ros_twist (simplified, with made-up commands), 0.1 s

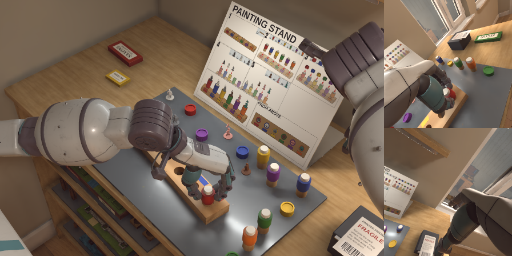R 705 -207 400, 12 1 -99, 99 -10 12, 119, tips 21 -14 152, 30 130 154, 6 130 155. L 557 61 75, 3 0 -100, -87 50 -2, 25, tips 22 -34 153, 34 -80 155, 9 -80 155. Camera 55 -473 997, 46 55 -70, 76 -64 0

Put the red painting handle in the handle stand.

right_twist: {linear: {x: 0.000, y: 0.000, z: 0.000}, angular: {x: 0.00, y: 0.00, z: 0.00}}
right_gripper: {position: 0.119}
right_thumb: {thumb_x: 0.000, thumb_y: 0.000, thumb_z: 0.000}
right_index: {index_x: 0.000, index_y: 0.000, index_z: 0.000}
right_middle: {middle_x: 0.000, middle_y: 0.000, middle_z: 0.000}
left_twist: {linear: {x: 0.000, y: 0.000, z: 0.000}, angular: {x: 0.00, y: 0.00, z: 0.00}}
left_gripper: {position: 0.026}
left_thumb: {thumb_x: 0.000, thumb_y: 0.000, thumb_z: 0.000}
left_index: {index_x: 0.000, index_y: 0.000, index_z: 0.000}
left_middle: {middle_x: 0.000, middle_y: 0.000, middle_z: 0.000}
